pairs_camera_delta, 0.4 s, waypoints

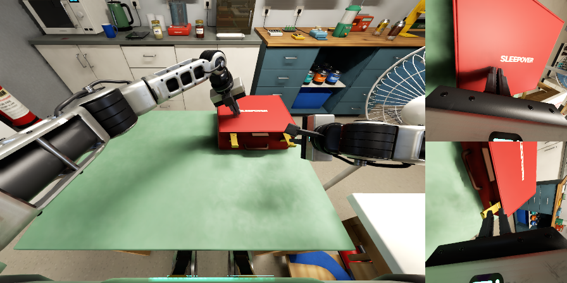R 259 -15 450, 0 -7 100, 0 -100 -7, 12. L 94 -118 552, 45 49 75, 89 -25 -37, 3. Base. Head 0 49. Camera 463, 0 -66 -75

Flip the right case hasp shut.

R: position x=+6 y=+1 z=+1 rotation rx=-0.1 ry=+0.0 rz=+0.0 grip=-12 | L: position x=+1 y=+1 z=+1 grip=+3 | base forward=+0 left=+0 turn_left=+0.0
